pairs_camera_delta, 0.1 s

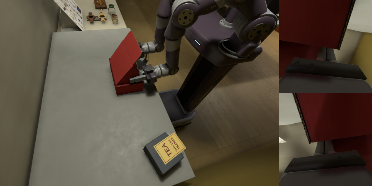R -99 -236 779, -96 26 -7, 25 80 -54, 7. L -41 -72 670, -95 29 -8, 29 80 -52, 6. Base. Camera 615, 9 -57 -81

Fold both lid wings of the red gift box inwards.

R: position x=+0 y=+0 z=+0 rotation rx=+0.0 ry=+0.0 rz=-0.1 grip=+1 | L: position x=+0 y=+0 z=+0 rotation rx=+0.0 ry=+0.3 rz=+0.0 grip=-2 | base forward=+0 left=+0 turn_left=+0.0
